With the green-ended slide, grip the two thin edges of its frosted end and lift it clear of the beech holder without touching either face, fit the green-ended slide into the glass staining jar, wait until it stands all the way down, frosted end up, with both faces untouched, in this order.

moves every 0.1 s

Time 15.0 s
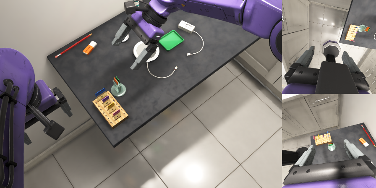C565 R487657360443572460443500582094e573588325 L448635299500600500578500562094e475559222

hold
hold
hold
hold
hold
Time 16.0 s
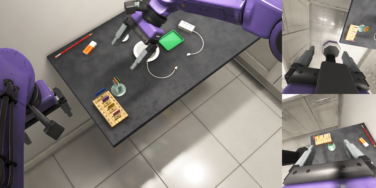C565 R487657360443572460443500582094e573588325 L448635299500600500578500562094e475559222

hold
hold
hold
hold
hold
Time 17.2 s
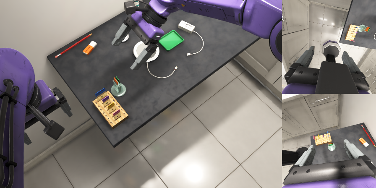C565 R487657360443572460443500582094e573588325 L448635299500600500578500562094e475559222

done
